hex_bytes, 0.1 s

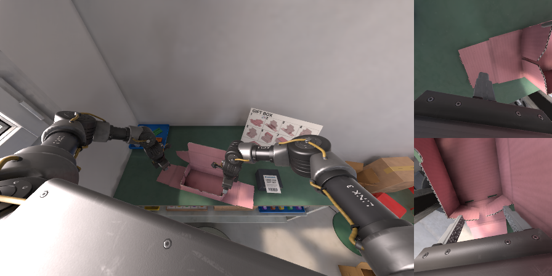R 109 751 287, 0 100 0, 28 0 96, 88. L -251 767 385, 5 100 1, 72 -3 -69, 0. Base. Camera 1625, 0 78 63, 100 0 0

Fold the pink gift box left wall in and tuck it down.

80080080080080080032E7AF72D87082C7DF699FFF800800800
